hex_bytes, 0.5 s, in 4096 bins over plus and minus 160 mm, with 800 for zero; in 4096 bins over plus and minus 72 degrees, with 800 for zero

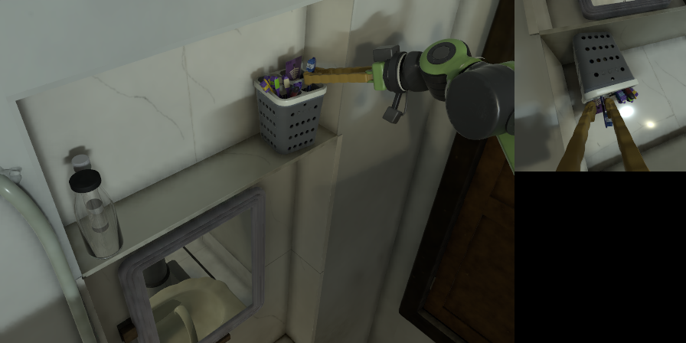R 114 434 823, -74 34 58, -64 -12 -76, 17. Camera 2328, 0 63 77, 100 0 0

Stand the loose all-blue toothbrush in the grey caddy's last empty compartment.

85E7F9419800800800A2A
